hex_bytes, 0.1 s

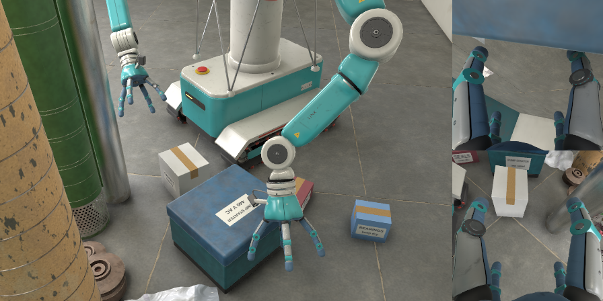R -253 640 1043, 28 66 -70, -93 38 -2, 126, tips 0 -73 123, 72 0 123, 0 72 123, -72 0 123. L 125 693 537, 8 82 -56, 7 56 83, 126, tips 0 73 123, 73 0 123, 0 -73 123, -73 0 123. Camera 840, 0 61 79, 100 0 0

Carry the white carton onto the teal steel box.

78F8037FC8168087EF000800800800800800800800800800800800800800800800800800800000800800800800800800800800800800800800
